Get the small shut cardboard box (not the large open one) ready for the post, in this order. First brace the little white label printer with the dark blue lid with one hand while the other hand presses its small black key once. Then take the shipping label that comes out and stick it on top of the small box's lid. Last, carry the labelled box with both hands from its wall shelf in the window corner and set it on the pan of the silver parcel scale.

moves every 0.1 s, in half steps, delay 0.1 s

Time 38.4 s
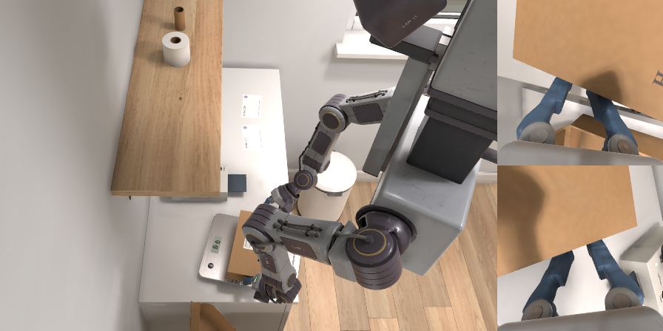C554 R531837446433567468427433513016e578742472 L521838389453579540581556484016e525735378

R497516482 L501516516
R497510482496498500500 L501510516
hold
hold
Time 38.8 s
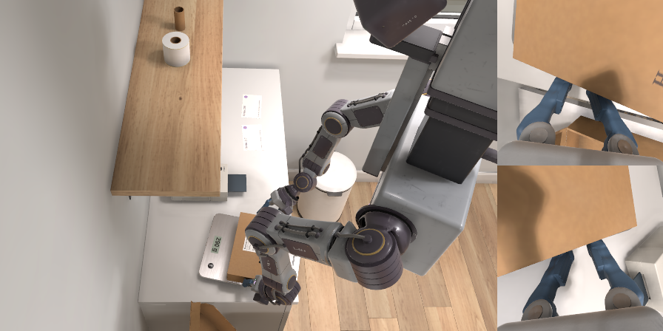C554 R531839446433567468427433513016e579744471 L521840389453579539581556484016e526736378

hold
hold
R499502492 L500498504
R500496502 L500494496
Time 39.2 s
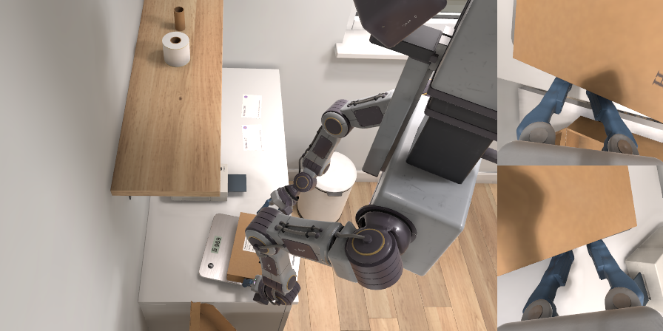C554 R531839446433567468427433513016e579745471 L521840389453579540581556484016e526737378

R503480508 L497476490
R503458512 L497456486
R501442514 L495440488500500500500
R501438512 L497438490
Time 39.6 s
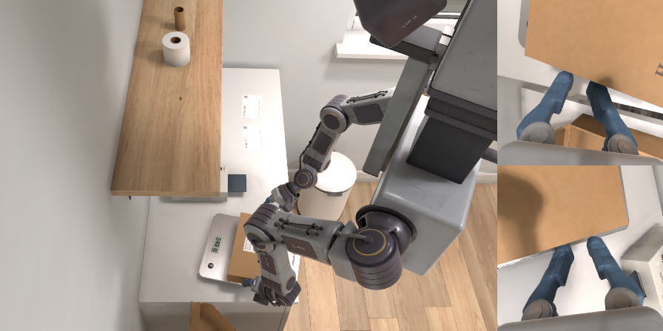C554 R531834447433566467427433514016e576740475 L521835388454579541581556485016e524732380

R500454506 L497456492
L498476496
R500490500
hold
